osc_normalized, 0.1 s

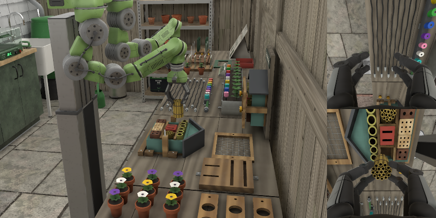R 405 -25 193, 1 0 -100, -100 -1 -1, 32, tips 19 -24 146, 18 24 146, -18 23 146, -18 -24 146. L 297 568 207, 0 -1 -100, 100 -2 0, 56, tips 18 36 146, 18 -36 146, -18 -36 146, -18 36 146. Base. Camera 660 -1654 771, -18 92 -35, 98 19 -3

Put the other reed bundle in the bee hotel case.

[-0.032, -0.023, -0.021, 0.000, 0.000, 0.000, 0.73, 0.000, 0.000, 0.000, 0.000, 0.000, 0.000, 0.000, 0.000, 0.000, 0.000, 0.000, 0.000, 0.000, 0.000, 0.000, 0.000, 0.000, 0.000, 0.10, 0.000, 0.000, 0.000, 0.000, 0.000, 0.000, 0.000, 0.000, 0.000, 0.000, 0.000, 0.000, 0.000, 0.000, 0.000]
